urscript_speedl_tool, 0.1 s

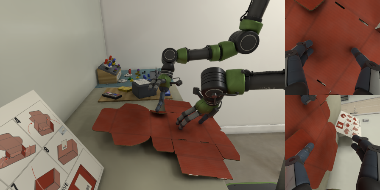R 40 283 697, -41 34 -85, -15 -94 -31, 99, tips 0 -58 145, 12 58 147, -12 58 147. L 177 372 637, -40 84 37, 86 21 47, 101, tips 0 59 146, 12 -58 147, -12 -59 147. Base. Camera 399, -2 35 94, 100 6 0

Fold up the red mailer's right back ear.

speedl(in_tool([-0.001, -0.015, 0.012, 0.00, 0.00, 0.00]), a=5) # right
rq_move(54) # right
set_thumb([0.000, 0.000, 0.000]) # right
set_index([0.000, 0.000, 0.000]) # right
set_middle([0.000, 0.000, 0.000]) # right
speedl(in_tool([-0.005, -0.001, 0.003, -0.30, -0.21, -0.09]), a=5) # left
rq_move(59) # left
set_thumb([0.000, 0.000, 0.000]) # left
set_index([0.000, 0.000, 0.000]) # left
set_middle([0.000, 0.010, -0.010]) # left
set_base([0.000, 0.000, 0.00])
